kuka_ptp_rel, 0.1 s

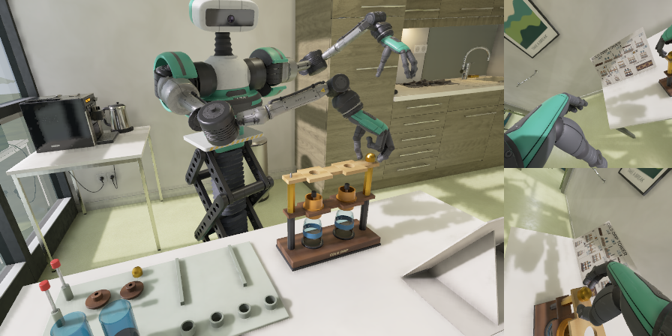R joints 73 4 -65 76 44 -75 33, 557 122 1019, -1 0 -100, 87 50 0, 38, tips 15 21 124, 24 73 125, 7 74 126, -10 41 64, -21 39 59. L joints 88 98 -56 103 93 -81 6, 410 489 1205, 0 0 -100, -100 1 0, 96, tips 15 12 123, 21 -106 124, 4 -106 125, -13 -107 122, -28 -104 102. Torso joints 308. Base. Camera 952 -597 1309, -74 55 -38, 62 79 -5

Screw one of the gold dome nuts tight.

R: PTP_REL {A1 0.24, A2 -0.09, A3 0.15, A4 -0.05, A5 0.15, A6 -0.24, A7 -0.06}
R: GRIP(37.5)
R: SET_ring({ring_x 0.1, ring_y -0.1, ring_z 1.5})
